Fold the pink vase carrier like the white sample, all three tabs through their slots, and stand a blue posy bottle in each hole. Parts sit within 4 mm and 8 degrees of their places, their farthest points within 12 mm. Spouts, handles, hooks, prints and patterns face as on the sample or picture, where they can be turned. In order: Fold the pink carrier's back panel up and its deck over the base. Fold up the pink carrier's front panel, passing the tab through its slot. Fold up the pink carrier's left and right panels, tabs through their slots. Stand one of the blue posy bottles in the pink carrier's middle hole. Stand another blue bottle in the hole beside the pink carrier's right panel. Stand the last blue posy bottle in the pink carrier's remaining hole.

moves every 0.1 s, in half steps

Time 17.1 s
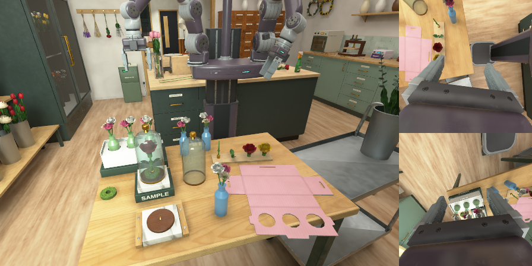C528 R430545489500600500599500512094e473449529 L573553485456590500508504600094e594449531

R501498502 L501498502
B502496499
B509485495
B516471490
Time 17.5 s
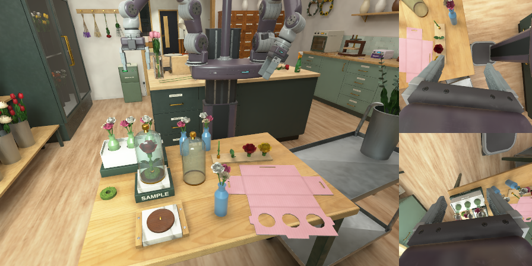C528 R427544489499600499599501511094e470449528 L570552483456590500509505599094e591449528

B522460486
B525455484
B525456485
B521462487
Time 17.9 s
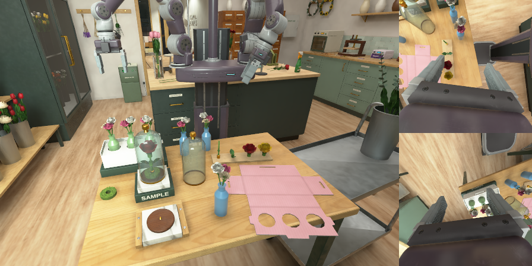C528 R405546480500600500600500507094e451450519 L547553469457590502513504599094e572449514

R513492509 B515473491
B507488496
B506498499
B514501500
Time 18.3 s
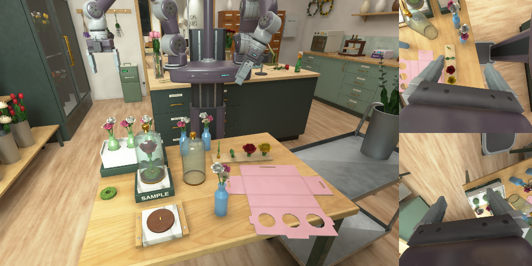C528 R399545479500600499600500505094e444449515 L540552464457590502515505599094e564449508

B527501501
L493504485 B538500501
B547500500
B554500500
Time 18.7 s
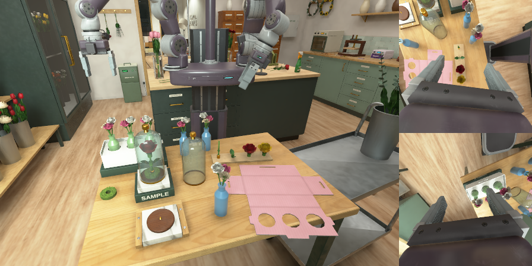C528 R399546459500600500600500505094e444450499 L541553445457590503515504599094e565449492

B557500501
B557500501
B554500501
B549500501
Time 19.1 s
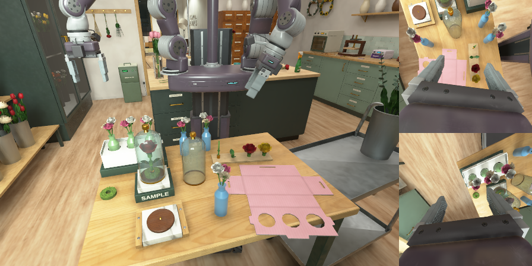C528 R401545437500600500600500506094e446449474 L543553423457590503515504599094e567449468

B542500501
B531500500
B520500500
hold
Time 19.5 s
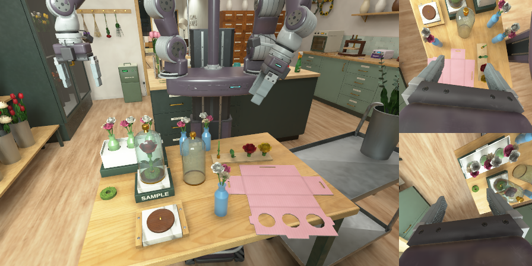C528 R402545421500600500600500506094e447449460 L544553408457590503514504599094e567449454

hold
hold
hold
hold
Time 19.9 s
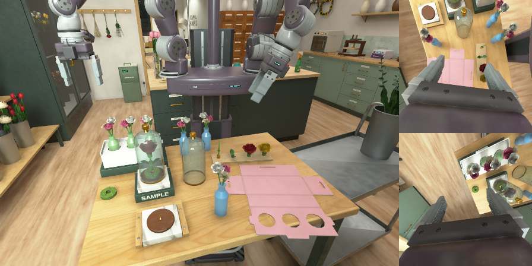C528 R402545423500600500600500506094e447449459 L544552410457590502514504599094e567449453

hold
hold
hold
hold
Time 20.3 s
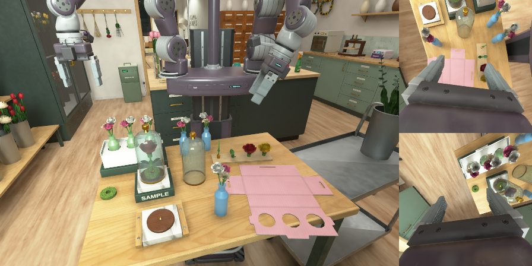C528 R402545422500600500600500506094e447449459 L544553409457590503514504599094e567449453

R520494502496504498500 L510510494499500498500
R542490492492510495500 L520526476497498495500
R575482484487518491500 L535546454495498492500
R602476479484524486500 L549564439493498488484
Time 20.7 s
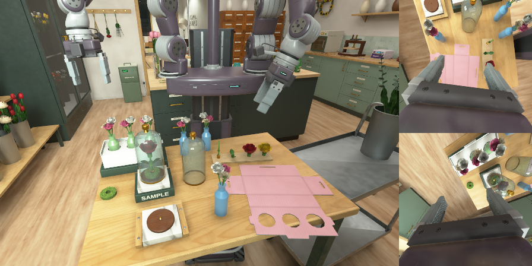C528 R413543420504600493600496496094e452447462 L549560401461592500514506599092e569453447

R616472477482524483500 L555574430492496484500
R618470478481524481500 L557574429489496483482
R617470479481522481500 L555572430489496483500
R617472479482518478495 L554572428489494483483
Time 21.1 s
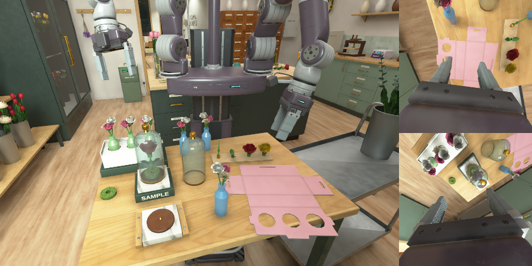C528 R436537415512597479597484481094e465443472 L559575387471595495512509599061e572464431

R617472479485516476500e539490544 L554574428489494483500
R617472479487514475497e530492540 L553574427489496483483
R619478480489510471500e520496532 L555574426489496483500
R620490481495508470500e508500516 L556572427489496483483
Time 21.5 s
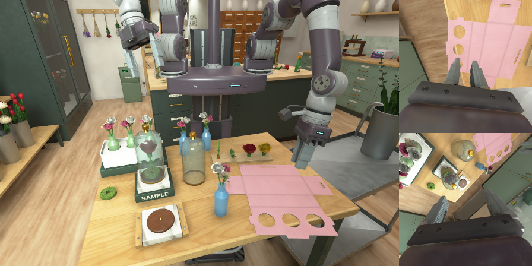C528 R465532409528590468589463473086e472442481 L573594368484598487510515598013e576480418

R620504484503508467500e496502493 L553572427489496483500
R616520486511506465495e489502464 L553572427489496483491
R610538490521508466500e488506432 L553572427488496484500
R602554490532514468497e492512408 L553572427488496484500
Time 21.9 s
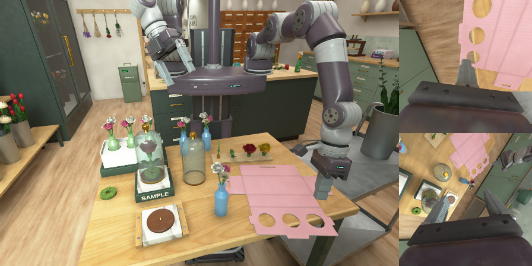C528 R490539406547585476576448461078e470443474 L585610352496598480509520598000e579499410

R595568493537518472500e499522390 L553570429489496483500
R587578495539520476497e508532381 L550566436490496485500
R578582496539524480500e518544382 L533552458
R575586495539526483500e528556386 L516536480495498496500
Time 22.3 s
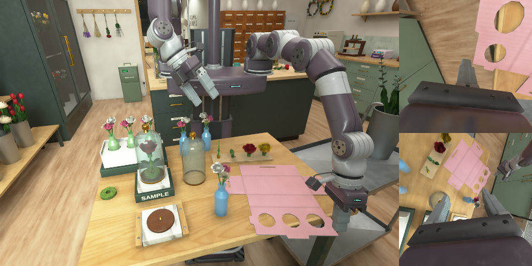C528 R509557404557582493559453434075e472449449 L593624340504597476509523597000e582521407

R575586495536526487500e536562395 L505516492
R572586495534526490495 L500504500
R571586493532526494500 L500498500
R572588490528528496497
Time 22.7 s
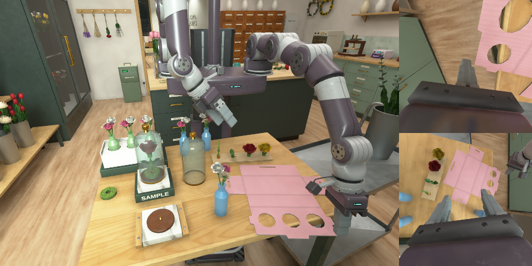C528 R526576402561579503542471414067e482464429 L594625339505597475509524597000e582525407

R574590489525530498500
R574588489523530500500 L499498503
R572586490521530499500
R571588489518530498500
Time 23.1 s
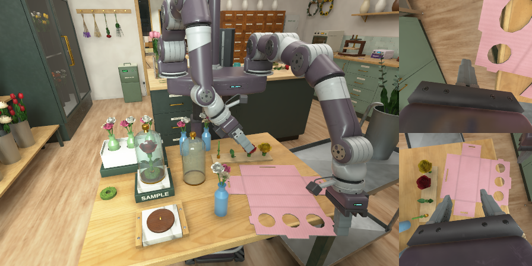C528 R542596400562578504521487403067e496482418 L594625339505597475509524597000e582525407

R571588486516530499500
R570588487515530498500
R568586488512530497500
R561580488510528496500
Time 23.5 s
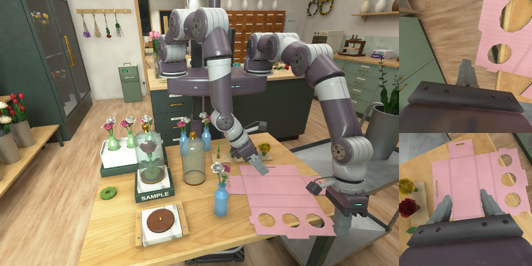C528 R558615397563577499500499400067e509502415 L594625339505597475509524597000e582525407

R540564492505518497500
R517542497
R503522501
hold
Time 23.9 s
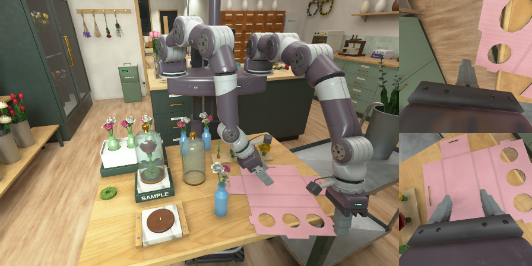C528 R562624396564577497495501400067e513513415 L594625339504597475509524597000e582525407

R498500501
hold
hold
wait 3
R496496505 L496494505
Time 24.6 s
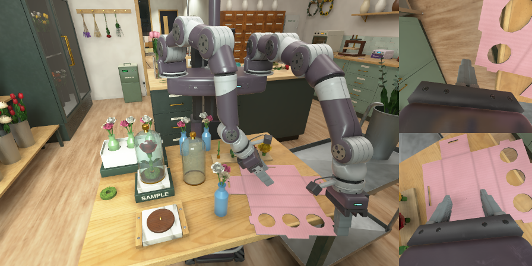C528 R562624396564577497495500400067e513513415 L594625340504597475509524597000e582525407

hold
hold
hold
hold
R500512504
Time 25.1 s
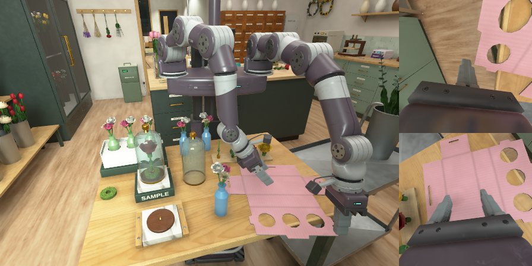C528 R562623396564577497495500400067e513513415 L594625340504597475509524597000e581524407

R504526510
R505532511
R503532512
R501528509
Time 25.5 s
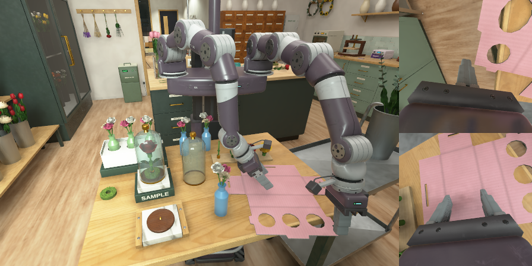C528 R563630398564577497495500400067e514519416 L594625340504597475509524597000e581524407

R499522503
R501514502
R506504501
R518504503
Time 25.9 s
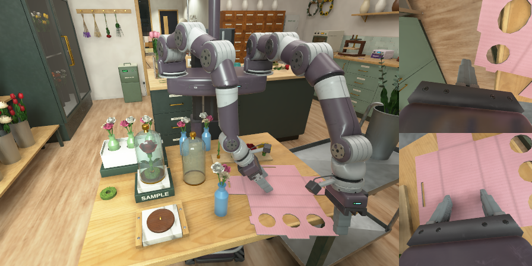C528 R564633398564577497495500400067e515522416 L594625340505597475509524597000e581524407

R534504502
R543504501
R543504501
R533504503
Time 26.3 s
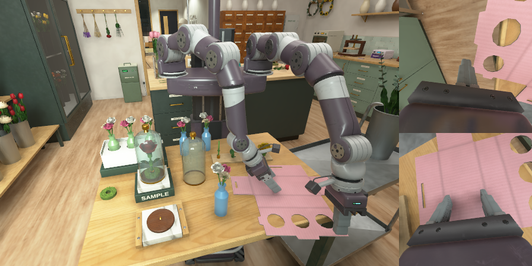C528 R572633398564577497495500400067e519524419 L593625340505597475509524597000e581524406

R523500502
R512492504
R502482503
R485474502
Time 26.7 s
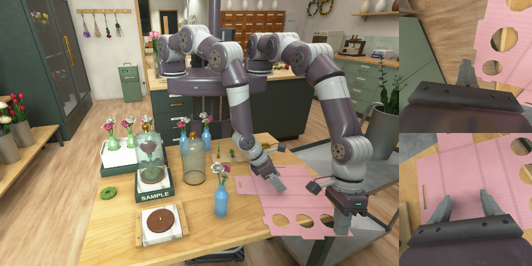C528 R575632398564577497495500400067e521523420 L594625340504597475509524597000e582524407

R465474505498498501500 L496496505
R440478507500496504500
R423484506501496506500
R432490505501496506500
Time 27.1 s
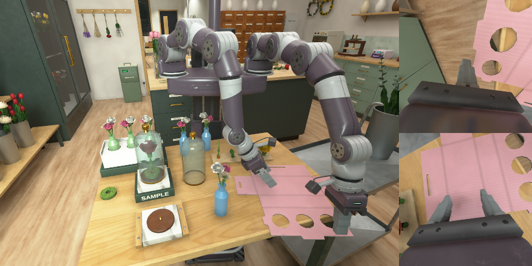C528 R564627398562579498497500400067e515516417 L594625340504597475509524597000e581524406

R449492506
R473494505499498503500
hold
hold
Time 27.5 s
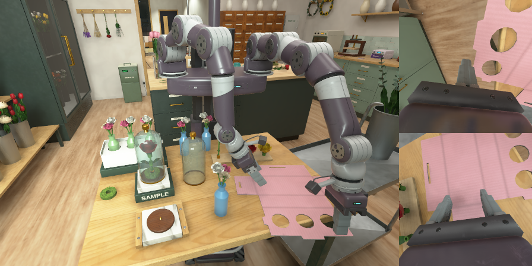C528 R557626399560580499498500400067e512513415 L594625340504597475509524597000e581524407

hold
R497498502
R494508501 L497504502
R491524501500498500500 L495518503
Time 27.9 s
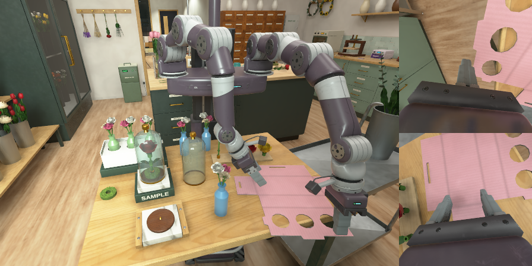C528 R557627399560580499498500400067e512514415 L594625340504597475509524597000e581525407

R491534501 L493526504
R494532499 L492528503
R497524502 L495526503
R497516502 L496524505
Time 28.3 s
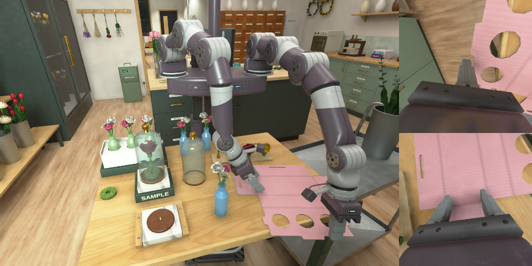C528 R556633398560580499499500400067e511520414 L592632340504597475509524597000e581531407

R498516504 L498518504
L498510501
R498518504 L501506502
L501502509
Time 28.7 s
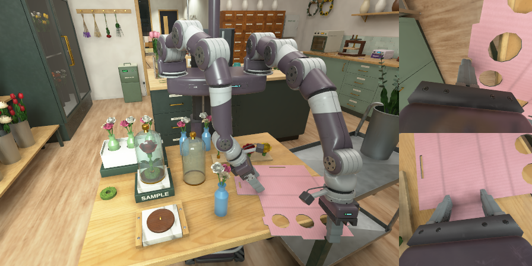C528 R556634398561579499499500400067e511521414 L592635341505597475509525597000e581535407

L502500511
L501498509
L501494509501502506500
L501486509504506518500
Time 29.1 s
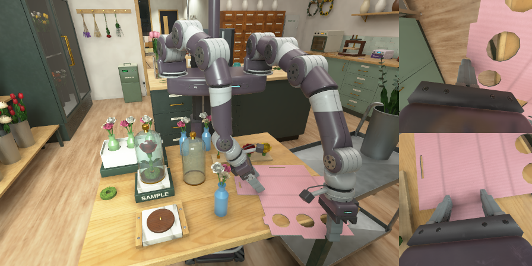C528 R556634398561579500500500400067e511521414 L593635342504597474509525596000e582533407

L501472509505506530500
L500462512503504536500
L499452517504500537500
L499442522503494538500
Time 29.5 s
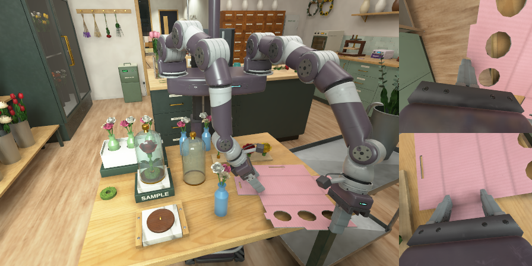C528 R556634398561579500501500400067e510521414 L593627343479595477505525597000e590529409

L499434529501494532500
L500430538502498522500
L499428548501502513500
L500428557
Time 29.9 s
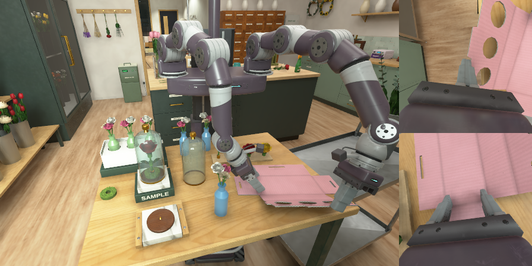C528 R556634398561579501501500400067e510521414 L593612351463590476498525597000e596514412

L499432567
L500440575
L501450584
L500462587
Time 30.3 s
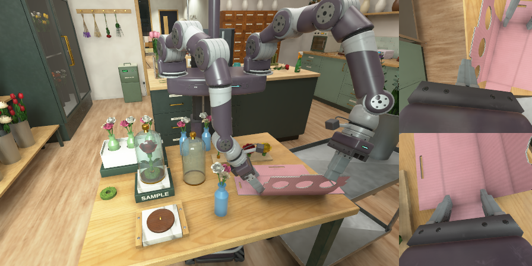C528 R556634398561579500501500400067e510521414 L594599367462589476498526597000e598493419

L501476589
L500492587
L501506584
L501520577
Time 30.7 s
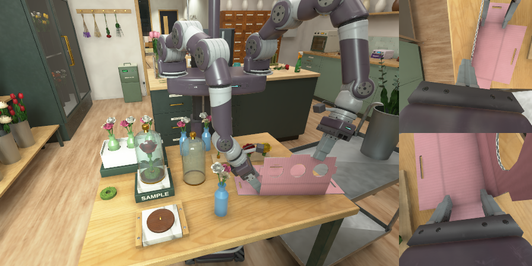C528 R556634398561579500501500400067e510521414 L594596383462589476498526597000e600484427

L500532568
L500546564
L498558558
L499566543e527550497
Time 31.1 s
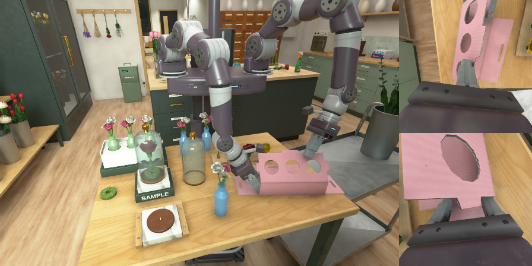C528 R556634398561579500501500400067e511521414 L595606400462590476499525597000e605488431

L497566530e524556490
L497560518
L498542508
L498520501
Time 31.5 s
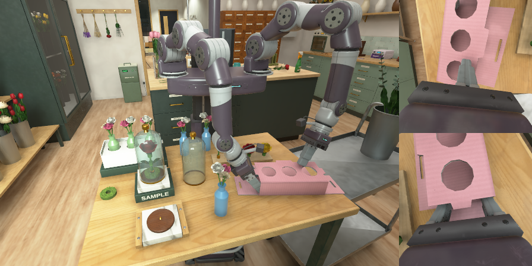C528 R556634398561579500500500400067e510521414 L595618404462590477499525597000e609499429

hold
L497502499
hold
hold
hold
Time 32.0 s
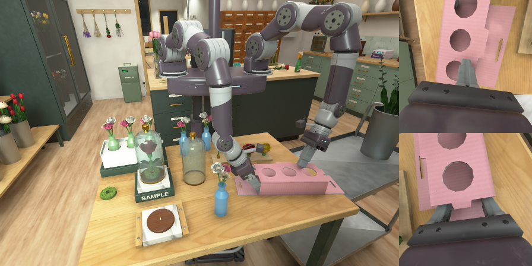C528 R556634398561579500500500400067e511521414 L595619404462590477499525597000e609499429

R497508502 L499502498
R495498503 L498504497
R486484504e499480494 L498504497e497504499
R473468503
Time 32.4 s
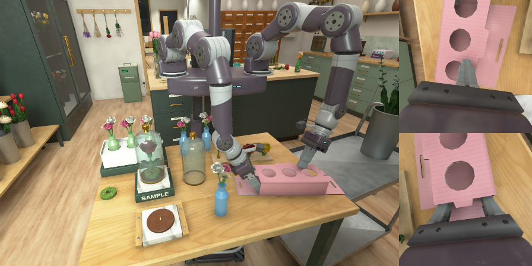C528 R555633399560580500500500400067e510519413 L595620404462590477499524597000e609500429

R457444503
R454428503500500500496
R497438495501500506500
R548456486500498512489
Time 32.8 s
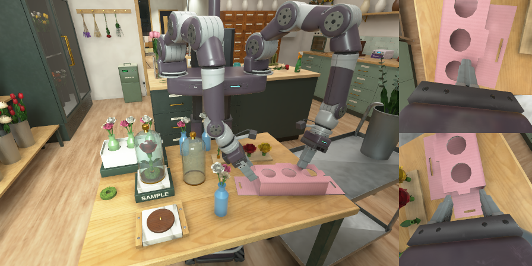C528 R549619398559581499499500400063e507505413 L594619404462590477499524597000e609500429

R583476481501498516500 L500502500
R595492478502498518492
R596498476499498517500
R588498478500498514500
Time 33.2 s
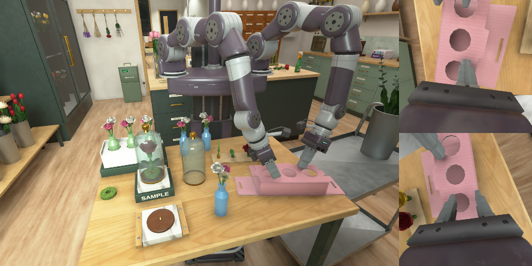C528 R569617393548588501501500400044e520505419 L595620403462590477499524597000e609500429

R563496484500500512500
R539496490498502508500
R518498496
R504500500500500500500
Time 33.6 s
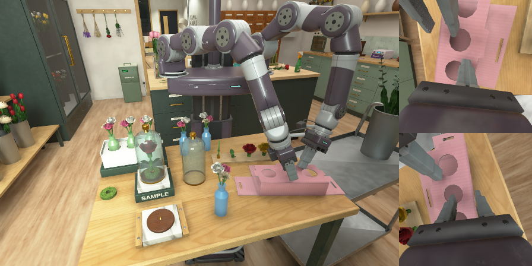C528 R580616391542591500501500400044e526509421 L595620403462590477499524597000e608500429

R498498501
hold
hold
R503510498 L497502502
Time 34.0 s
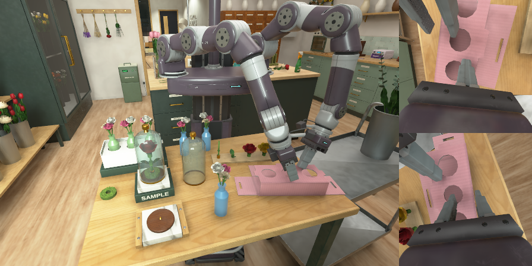C528 R580616390542591501501500400044e526509421 L595620403462590477499524597000e608500429

R511522495 L497506502
R517536497
R523550500500500500497
R524556501
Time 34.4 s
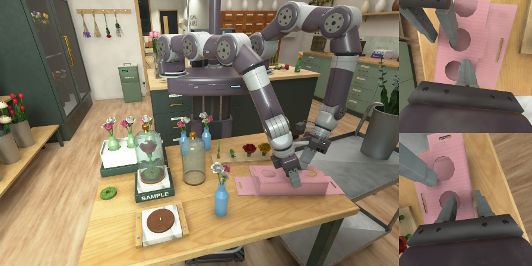C528 R584625389541591501501501400043e527520422 L595620404462590477499524597000e609501429

R524554501499500498494
R517542501
R511528503
R507518503
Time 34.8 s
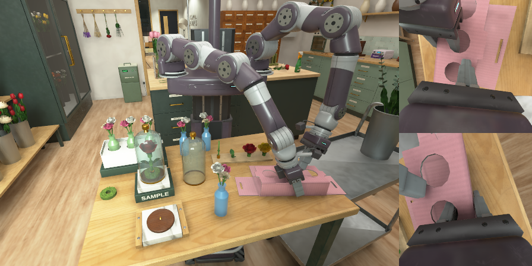C528 R588634389542591501501500400038e528533424 L594621404462590477499524597000e608501429

R502510503499502498494
R501508502
R501508502500500500492
L500498500
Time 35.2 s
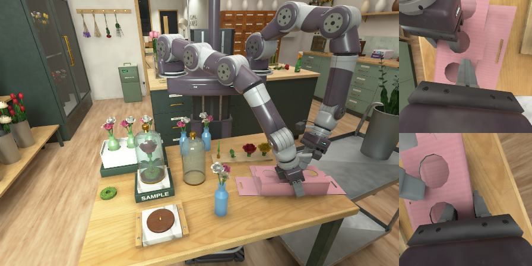C528 R589634389542591501501501400036e528534424 L594620403463590477499524597000e609501429

R499508503498500501504 L500496504
L500490514
L499486532501500502500
L500496564517504508500
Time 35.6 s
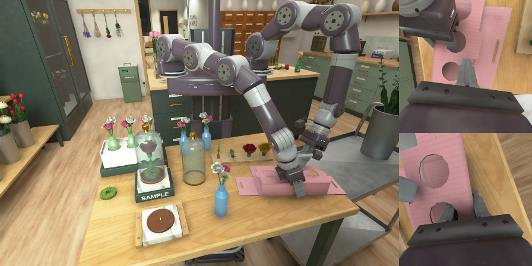C528 R589634389542591501501500400036e528534424 L595619407462590477499524597000e610499431

L503510592532506513500
R499508506500500500500 L504522601537508517500
L501526596536508515500
L500526568524506508500
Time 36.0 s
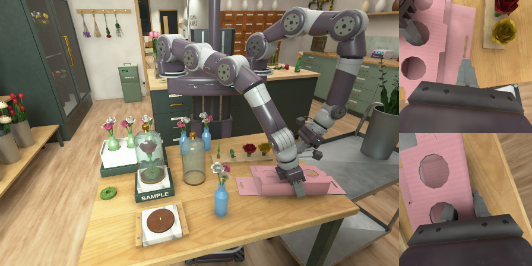C528 R589634389542591501501500400036e528534424 L596623427451587501502500600000e619504433

L501522535
L500514514503500501500
L499506506
hold
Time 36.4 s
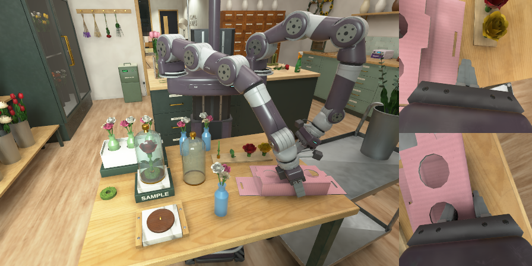C528 R589634389542591501501500400036e528534424 L596627432450586505503495600000e621508434

hold
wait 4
L500500500
hold
L498498501
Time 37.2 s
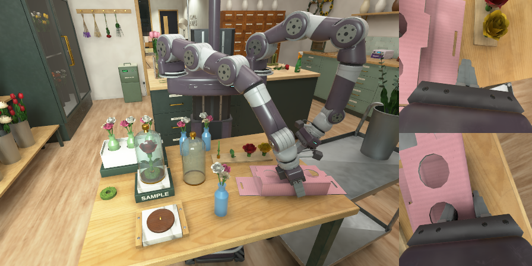C528 R589634389542591501501500400036e528534424 L596627432450586506503495600000e621508434

hold
L498502501
R496510505 L503516501
R496512505 L506530499
L506530499
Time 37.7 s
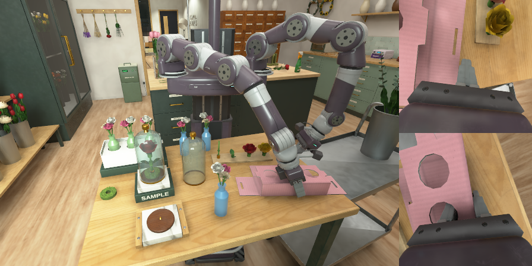C528 R589634389542591501501500400036e528534424 L597631432450586506503495600000e622512433

L502522499
L499514498
L499508498
L500502493
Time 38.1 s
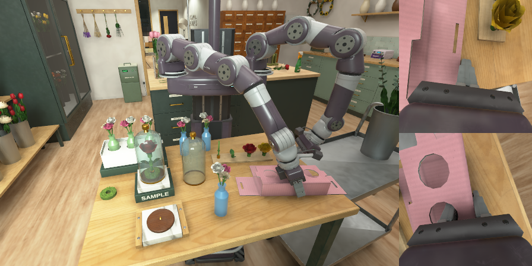C528 R589634389542591501501500400036e528535424 L597634431450586506503495600000e622516433

L499502487
L499502487
L499500487
L499494487
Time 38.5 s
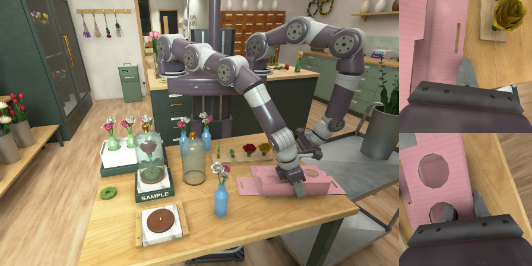C528 R589634389542591500501500400036e528535424 L597634430450586507503494600000e621516432

L498486485
L499478484497498499500
L499474484
R499512513 L500468481
